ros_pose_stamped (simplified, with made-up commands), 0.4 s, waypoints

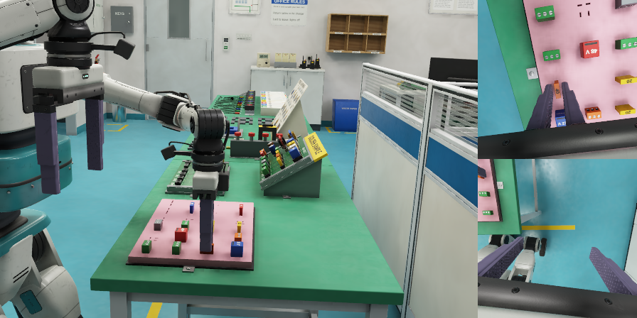R 360 -301 1061, 0 0 -100, 0 -100 0, 128. L 502 -17 842, 0 0 -100, -15 99 0, 18. Base. Camera 753 -1013 1280, -18 96 -24, 98 19 3
right_pose: {position: {x: 0.3600, y: -0.3008, z: 1.0608}, orientation: {x: -1.000, y: 0.000, z: 0.000, w: 0.000}}
right_gripper: {position: 0.1280}
left_pose: {position: {x: 0.5019, y: -0.0166, z: 0.8425}, orientation: {x: -0.075, y: 0.997, z: 0.000, w: 0.000}}
left_gripper: {position: 0.0182}
base: {forward: 0.0000, left: 0.0000, turn_left: 0.000}

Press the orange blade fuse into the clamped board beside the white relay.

left_pose: {position: {x: 0.5022, y: -0.0166, z: 0.8404}, orientation: {x: -0.079, y: 0.997, z: 0.000, w: 0.000}}
left_gripper: {position: 0.0002}
